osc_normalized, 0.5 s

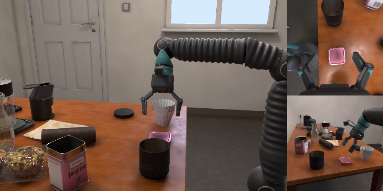R 427 49 97, 0 55 -84, 100 -2 -2, 96. Camera 355 867 430, 15 -94 -31, -99 -15 0

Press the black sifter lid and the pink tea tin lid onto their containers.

[0.026, -0.020, -0.153, -0.033, -0.009, 0.025, -1.00]
